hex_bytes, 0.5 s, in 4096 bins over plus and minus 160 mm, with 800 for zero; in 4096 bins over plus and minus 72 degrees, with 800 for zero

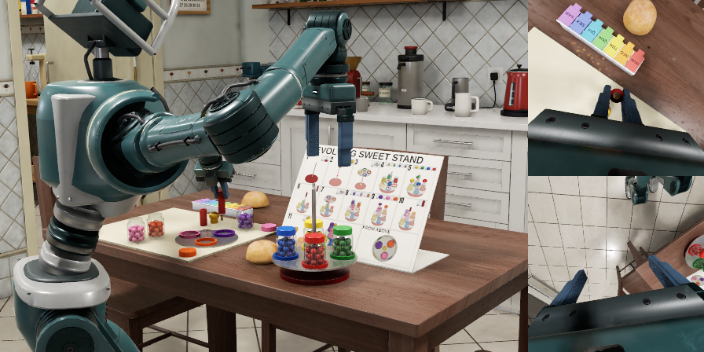R 105 204 1289, -1 100 0, -37 0 93, 110. L -141 484 2309, 17 84 52, 95 0 -30, 20. Base. Camera 575, 0 18 98, 100 2 0

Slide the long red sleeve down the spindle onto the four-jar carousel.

80080080080080080000075FAAF3DC7CD80284CE70800800800
